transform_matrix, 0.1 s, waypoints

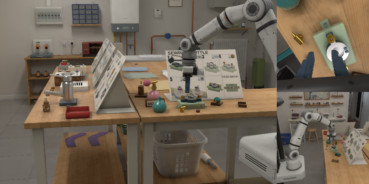R 538 253 100, 1 1 -100, 88 -48 0, 34. Base. Camera -945 974 460, 93 -29 -22, -30 -95 0
matrix: 0.475 0.880 0.008 0.538 0.880 -0.475 0.008 0.253 0.010 0.003 -1.000 0.100; gripper: 0.034
base: 0.000 0.000 0.000

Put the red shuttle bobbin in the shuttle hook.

matrix: -0.022 1.000 0.004 0.494 1.000 0.022 0.011 0.238 0.011 0.004 -1.000 0.098
